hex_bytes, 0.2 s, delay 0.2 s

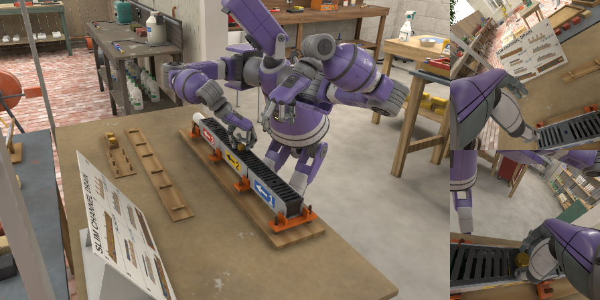R 54 593 1141, 0 100 0, 100 0 -8, 31, tips 14 23 124, 24 69 125, 7 69 125, -10 40 66. L 148 409 912, 0 100 0, 81 0 59, 71, tips 15 -4 125, 24 -90 125, 6 -90 126, -10 -40 66. Base. Camera 728, 0 47 88, 100 0 0

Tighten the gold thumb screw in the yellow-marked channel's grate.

8058008017F47F32BEAE480080080080080080080080080080080080080080080080080080040E800800800800800800800800800800800800800800800
